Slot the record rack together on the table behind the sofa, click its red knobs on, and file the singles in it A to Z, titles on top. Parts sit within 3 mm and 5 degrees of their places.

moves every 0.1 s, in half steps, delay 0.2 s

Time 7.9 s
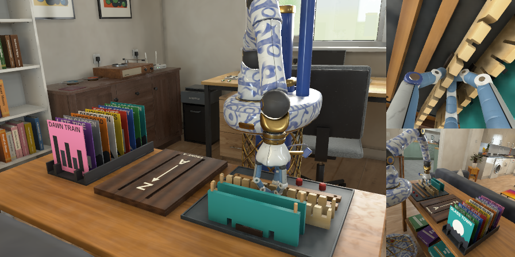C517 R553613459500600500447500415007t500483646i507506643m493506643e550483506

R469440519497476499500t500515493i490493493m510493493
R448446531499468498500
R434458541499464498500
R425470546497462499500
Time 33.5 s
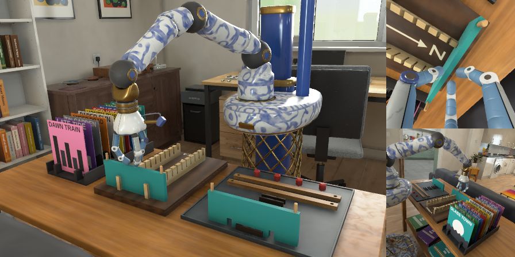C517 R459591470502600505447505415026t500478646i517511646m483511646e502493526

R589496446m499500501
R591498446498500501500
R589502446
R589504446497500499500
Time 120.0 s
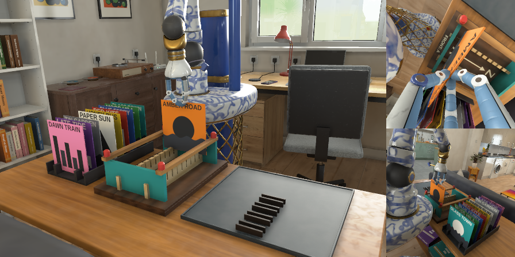C517 R488565532506600505450507414000t500490646i506505646m494504646e496450591

R501528497t500503499i497498498m503498498
R500514500t500499500i501500500m499500500
R498506501t500499500i501500500m499501500
Rt500498500i502500500m498501500
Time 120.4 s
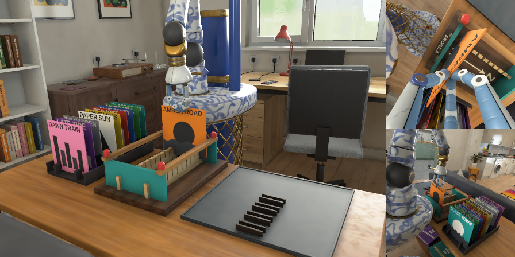C517 R488570532506600505454507412002t500489647i507505646m494505646e497451586

Rt500498500i502501500m498501500
Rt500497500i503501500
hold
R500498500i503501500m497501500
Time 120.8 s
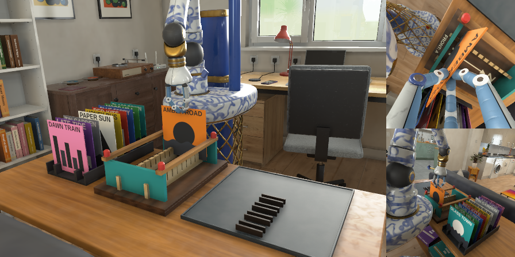C517 R488571532506600505454507412006t500487647i508506646m492506646e497452586

R500496500t500498499i504502500m495502500
R500494500
R500490500t500499500i503501501
R500484500
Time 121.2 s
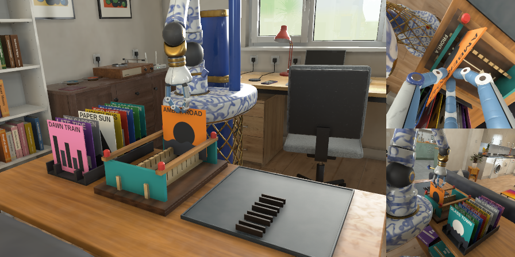C517 R488570532506600505454507412014t500484646i512508646m488507646e497451587

R500468500
R496454502
R481460512
R463474524
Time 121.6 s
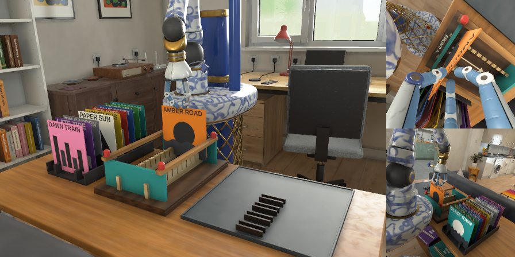C517 R488563532505600505454507412016t500484647i514508647m486508646e496450591

R442486535
R425494546t500501500i499499500
R415504549
R410514548501502502500
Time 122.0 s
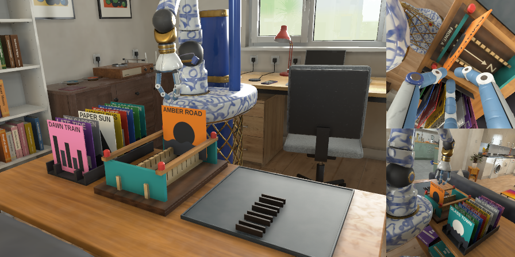C517 R478560538506600505454507412016t500484647i514508647m486508646e494448597

R409518546
R407518547502504504500
R407518547502504504500
R407518547500504504500
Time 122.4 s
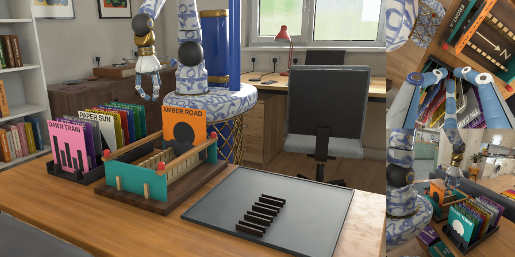C517 R459563548506600505453507412015t500485647i513507647m486508646e490448598

R405518548
R407518547501504502500
R411518545501504502500
R418516541500502504500
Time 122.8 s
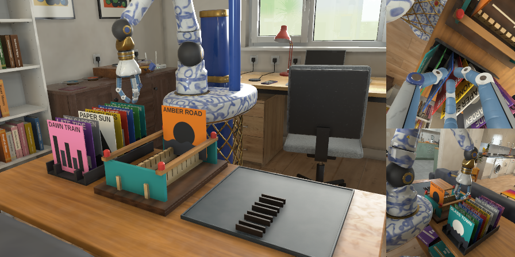C517 R436567560505600505450506414015t500485647i513507647m486508646e482451592

R435512535500502504500
R454508524
R477504512
R492500502
